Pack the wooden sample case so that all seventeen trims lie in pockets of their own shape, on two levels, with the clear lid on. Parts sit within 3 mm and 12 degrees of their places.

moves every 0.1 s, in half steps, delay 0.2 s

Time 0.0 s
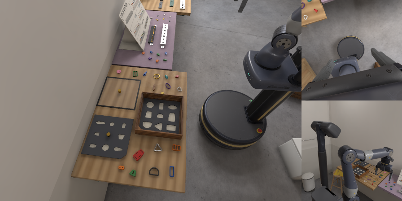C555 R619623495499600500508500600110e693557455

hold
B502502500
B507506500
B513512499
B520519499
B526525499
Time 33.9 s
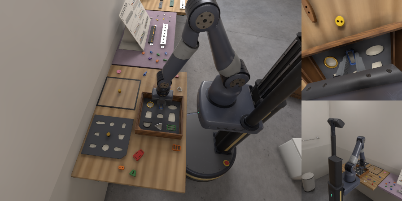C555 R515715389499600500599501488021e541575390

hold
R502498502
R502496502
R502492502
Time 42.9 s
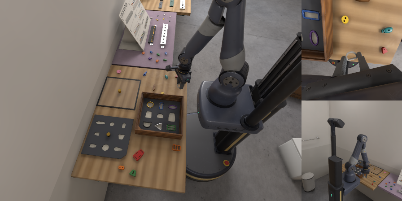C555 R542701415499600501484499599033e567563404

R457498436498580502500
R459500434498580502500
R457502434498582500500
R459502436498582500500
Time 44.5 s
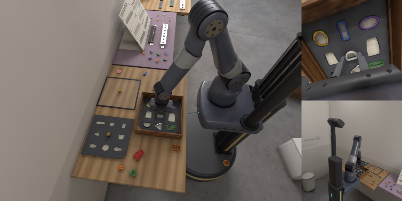C555 R513714371500600500599500487033e542576378

hold
R502500502498500500510
R502498502500500500506
R502498502500500500500
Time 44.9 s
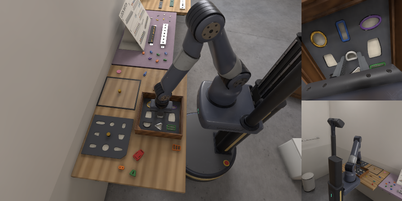C555 R513715371499600499599501487033e541576378

hold
R500498502
R500496502
R500490500
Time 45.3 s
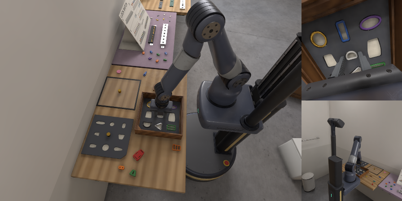C555 R513714371499600500599501487039e542576378

R502474498
R506454492
R518434468
R531428438500500500515
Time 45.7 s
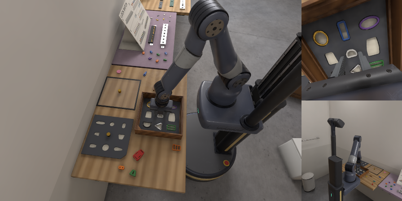C555 R513709370499600500599501487039e546573379

R543454414
R549482400
R551498395500502500500
R551506395
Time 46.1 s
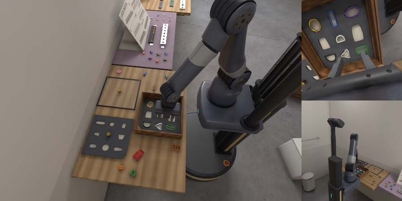C555 R522699353499600500599501487054e560567372

R549528400
R543552412
R531560440
R514552470
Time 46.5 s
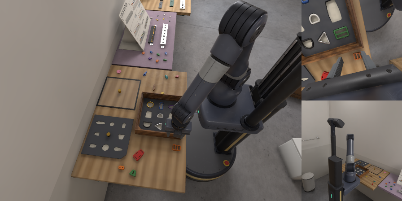C555 R532704331499600500599501486054e561571358

R506532492
hold
hold
hold
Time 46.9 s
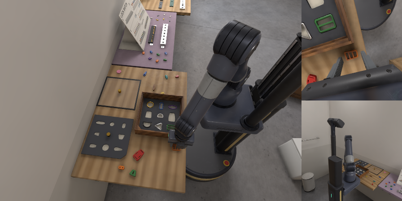C555 R534712327499600500599501486054e558575352

hold
hold
R498498502
hold
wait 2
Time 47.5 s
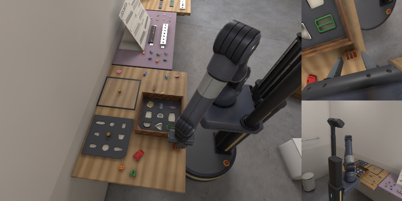C555 R534712327499600500599501486054e558575352

R498516500500502500500
R496530498
R496528498
R498516500498502500483
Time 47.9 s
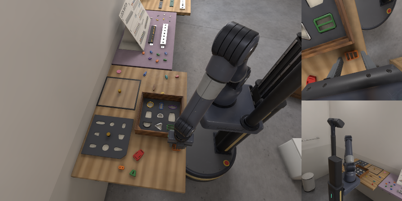C555 R533715327499600500599501485054e556578350

R500508502
R502502502500500500500
hold
R500496502500500500493
